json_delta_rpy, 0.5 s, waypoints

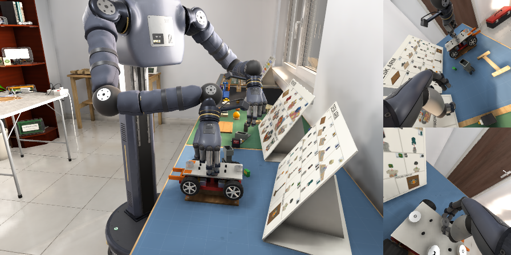R 556 -174 853, 0 0 -100, 64 -77 0, 15, tips 12 32 123, 24 62 124, 6 63 124, -10 41 56, -22 42 51. L 450 169 895, 0 0 -100, -67 74 0, 37, tips 14 -20 125, 23 -73 125, 7 -73 125, -10 -40 66, -21 -39 59. Base. Camera 995 -687 1216, -68 66 -33, 70 72 0

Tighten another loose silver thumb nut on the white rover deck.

{"right": {"position": {"x": -1.6, "y": -1.0, "z": 0.2}, "rotation": {"roll": -0.1, "pitch": -0.1, "yaw": -11.1}, "grip": 0.01, "thumb": {"thumb_x": 6.5, "thumb_y": 17.9, "thumb_z": -5.9}, "index": {"index_x": -2.2, "index_y": -8.5, "index_z": -2.6}, "middle": {"middle_x": 0.4, "middle_y": -9.7, "middle_z": -3.7}, "ring": {"ring_x": 0.0, "ring_y": 2.0, "ring_z": -1.0}, "little": {"little_x": 0.5, "little_y": -0.4, "little_z": 0.4}}, "left": {"position": {"x": -0.3, "y": -0.3, "z": 0.2}, "thumb": {"thumb_x": 0.1, "thumb_y": 0.1, "thumb_z": 0.0}, "ring": {"ring_x": 0.0, "ring_y": 0.0, "ring_z": 0.1}, "little": {"little_x": 0.2, "little_y": 0.0, "little_z": 0.0}}, "base": {"forward": 0.0, "left": -0.1, "turn_left": 0.0}}
